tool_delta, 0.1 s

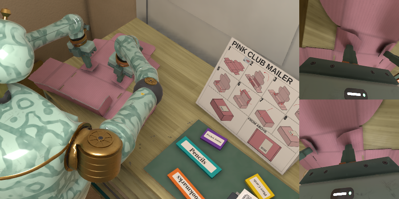R -123 1091 994, -19 98 10, 86 21 -46, 0. L -262 1090 1076, 18 98 -10, 87 -21 -46, 0. Base. Camera 1118, 0 78 63, 100 0 0

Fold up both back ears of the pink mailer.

R501501507500500500500 L500500507500500500500 B500500500
